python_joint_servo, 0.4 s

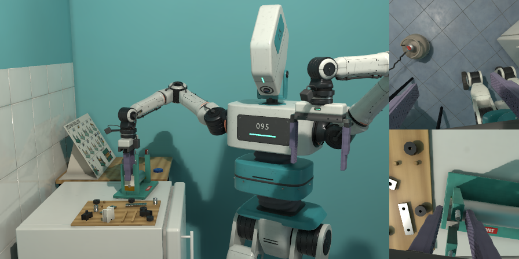R joints 53 121 -65 114 -76 75 61, 230 -559 95, 1 0 -100, -91 -41 -1, 41. L joints -12 137 35 111 -42 87 -140, 353 263 299, 0 0 -100, 0 -100 0, 128. Torso joints 355. Base. Camera 1494 613 607, -82 -55 -18, -55 83 -1
right.servo_j([0.929, 2.115, -1.138, 1.991, -1.329, 1.318, 1.069])
right.gripper.move(0.041)
left.servo_j([-0.203, 2.389, 0.618, 1.931, -0.725, 1.527, -2.452])
left.gripper.move(0.128)
torso.move(0.355)
base.move(0.000, 0.000, 0.000)

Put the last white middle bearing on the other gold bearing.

right.servo_j([0.961, 2.120, -1.110, 1.987, -1.318, 1.376, 1.068])
right.gripper.move(0.030)
left.servo_j([-0.202, 2.387, 0.617, 1.935, -0.727, 1.524, -2.451])
torso.move(0.356)
